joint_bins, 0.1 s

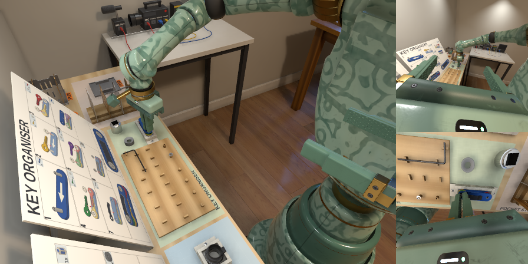R joints 62 66 -77 87 102 -86 -152, 452 -444 47, 0 -1 -100, 31 -95 1, 5. L joints 22 28 -20 143 -120 65 -42, 341 17 354, 21 -97 -7, -97 -21 -12, 110. Torso joints 367. Base. Camera 613 134 577, -37 -63 -69, -87 50 1

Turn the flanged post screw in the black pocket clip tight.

129 128 127 127 129 127 170 1 128 128 128 128 128 128 128 255 128 128 128 128
